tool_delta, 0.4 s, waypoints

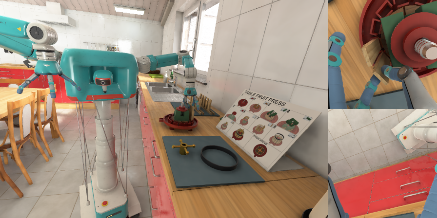R -432 170 597, 0 100 -1, 80 0 59, 126, tips 0 -95 108, 95 0 109, 0 95 109, -93 0 110. L 194 292 945, 10 99 -11, -86 3 -51, 2, tips 0 6 123, 76 0 121, 0 -9 123, -75 0 122. Base. Camera 416, 3 32 95, 100 -8 0

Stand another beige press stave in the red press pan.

Rt500500500i500500500m500500500r498500498 L501500498500500500504t500503500i500500500m500497500r500500500
